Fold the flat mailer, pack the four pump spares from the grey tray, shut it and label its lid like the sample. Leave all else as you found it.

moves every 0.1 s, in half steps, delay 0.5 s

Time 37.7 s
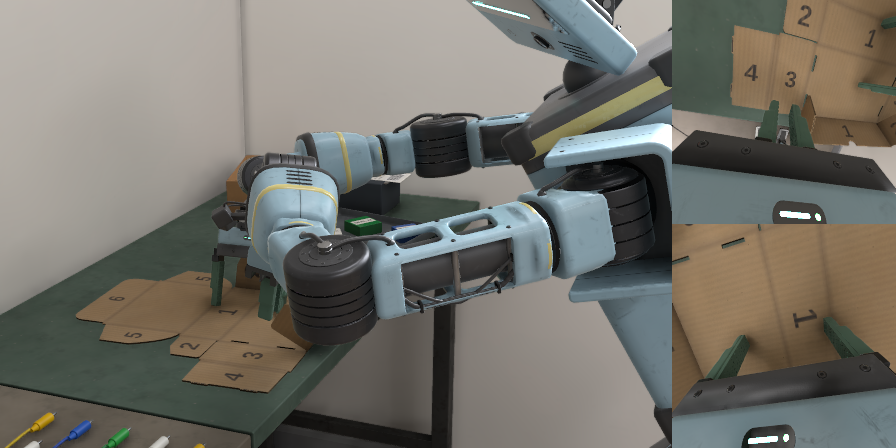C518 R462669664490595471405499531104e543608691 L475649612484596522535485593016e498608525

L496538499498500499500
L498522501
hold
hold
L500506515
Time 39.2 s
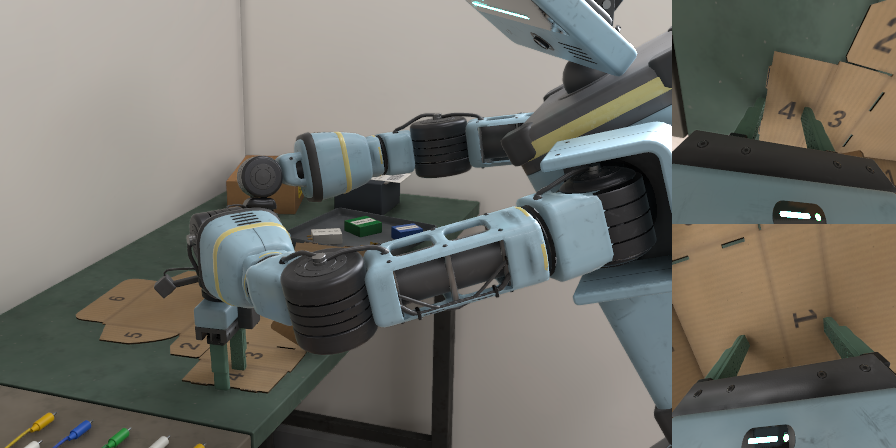C518 R462669664490595471405499531104e543608691 L462670602502600506530494595051e498613531

L506476534471502508500
L507482538467502509500e489472578
L507488538470502511500
L506494536472502510500
L506498534481502507500e500480558
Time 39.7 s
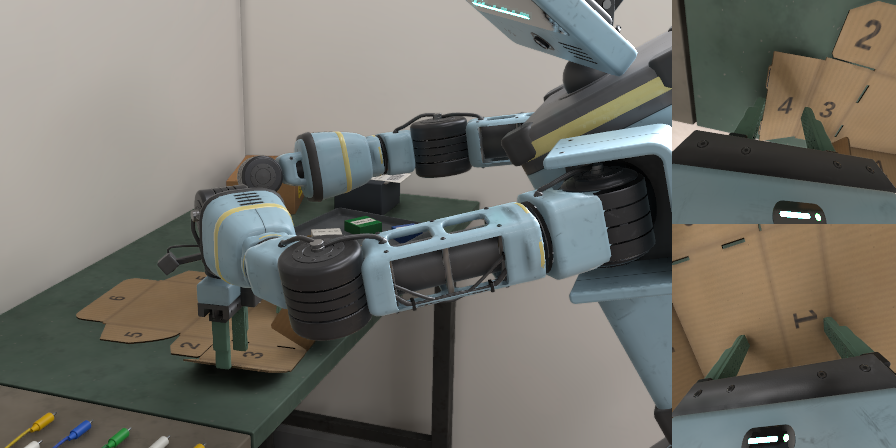C518 R462669664490595471405499531105e543608692 L462663603501600502530498595051e497610533

L500502535514502498500e498484509
L495508539546502487500e498502459
L491516542552502485500
L492526544538502489500
L493534540525502493500
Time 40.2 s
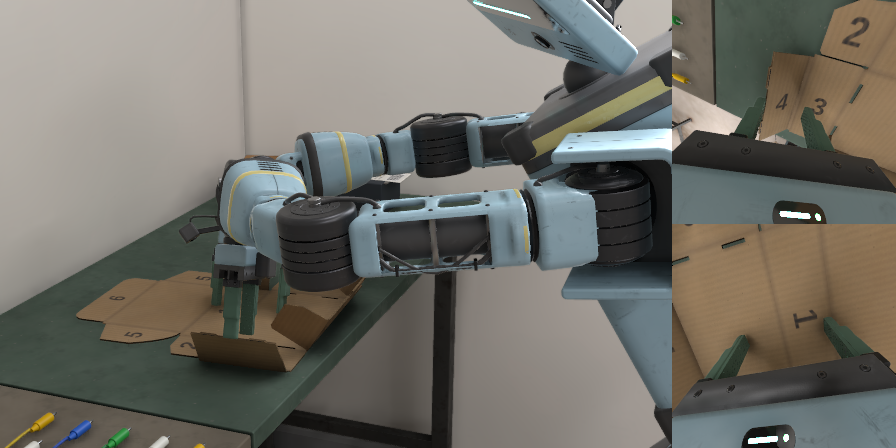C518 R462669664490595471405499531105e543608691 L465657611491595470529532590051e495604552

L492536521515500496500
L478516488509500502500
L459494460504502507500
L441482469505502509500
L430480497507502508500
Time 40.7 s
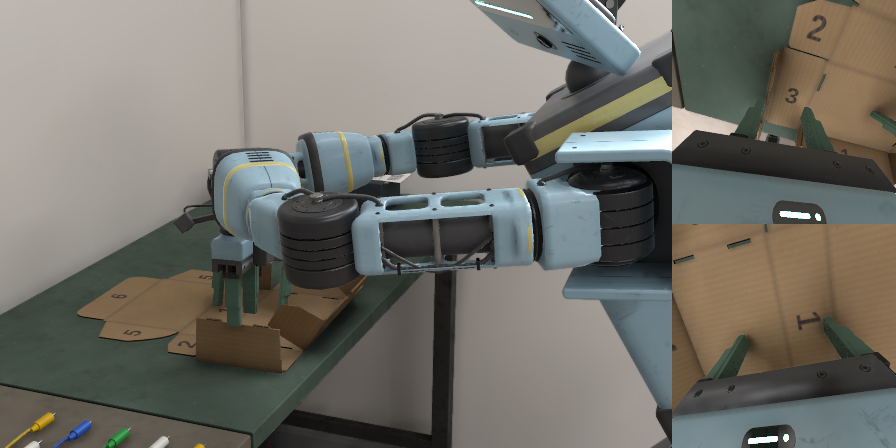C518 R462669664489595471405499531105e543608691 L465654620499600496530504595050e494602550

L422510527511502509500
L423548543514500511500
L449574538512500505500
L476576526511502501500
L493566512
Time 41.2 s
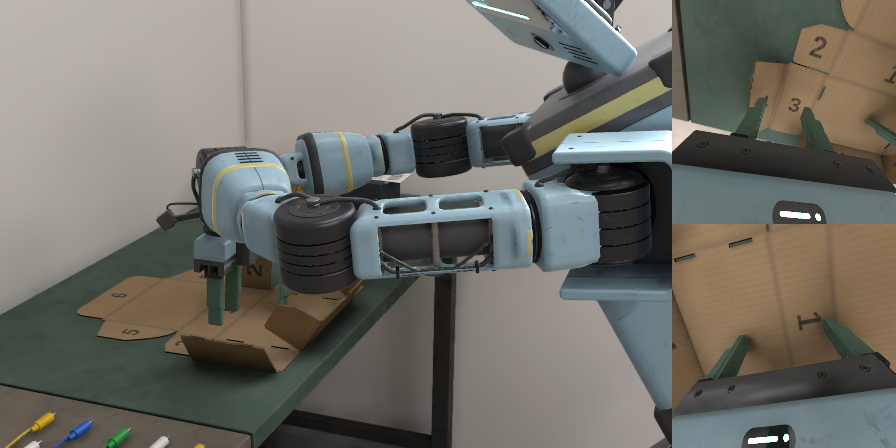C518 R462669663489595471405499532105e543608692 L459653617496600500530501595050e494602547

L498548507
L499526504
hold
hold
L493504521500504500500
